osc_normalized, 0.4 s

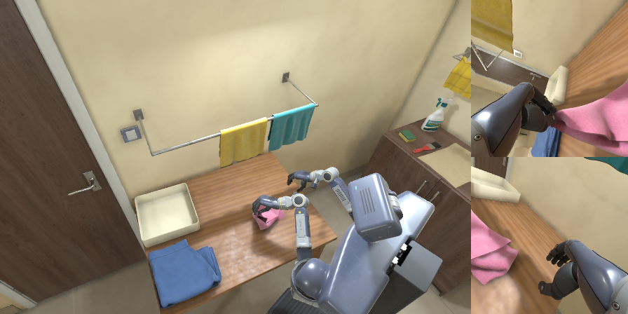R 484 -305 910, 18 19 -96, 97 10 21, 46, tips 15 16 124, 21 78 126, 4 77 125, -12 78 121, -28 81 110. L 498 -13 958, 24 52 -82, -92 -14 -36, 1, tips 16 -37 125, 22 -52 126, 4 -53 125, -12 -47 122, -28 -49 109. Base. Camera 9 609 2159, 50 -48 -72, -69 -72 0

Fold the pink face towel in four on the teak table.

[0.025, 0.206, -0.032, -0.037, 0.025, 0.011, 0.03, 0.000, 0.000, 0.000, 0.000, 0.000, 0.000, 0.000, 0.000, 0.000, 0.000, 0.000, 0.000, 0.000, 0.000, 0.000, -0.010, 0.283, -0.243, -0.181, 0.003, -0.162, 1.00, 0.000, 0.000, 0.000, 0.000, 0.000, 0.000, 0.000, 0.000, 0.000, 0.000, 0.000, 0.000, 0.000, 0.000, 0.000, 0.000, 0.000, 0.000]
